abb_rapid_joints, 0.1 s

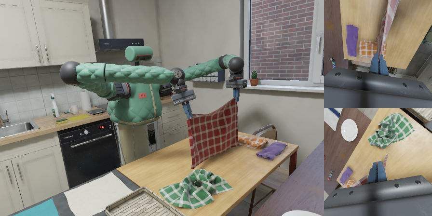R joints 117 46 -112 109 -93 71 100, 818 -205 430, 38 0 -93, -57 -79 -23, 3. L joints 110 41 -103 96 104 -89 -37, 820 196 439, 0 0 -100, -100 0 0, 2. Torso joints 694. Base. Camera 1498 -898 707, -77 60 -23, 63 78 -8
T_ROB_R: MoveAbsJ [117.2,45.9,-112.0,108.7,-93.0,71.2,100.5], vmax, fine, tool0;
T_ROB_R: g_MoveTo 2.7;
T_ROB_L: MoveAbsJ [110.2,41.4,-103.0,96.1,104.5,-88.9,-37.0], vmax, fine, tool0;
T_ROB_L: g_MoveTo 2.0;
Set_torso [693.8];
Set_base [0.0,0.0,0.0];

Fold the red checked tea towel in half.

T_ROB_R: MoveAbsJ [116.1,46.7,-112.9,110.6,-95.2,70.0,102.4], vmax, fine, tool0;
T_ROB_R: g_MoveTo 5.2;
T_ROB_L: MoveAbsJ [110.0,42.2,-104.2,98.7,103.1,-86.8,-35.6], vmax, fine, tool0;
T_ROB_L: g_MoveTo 0.5;
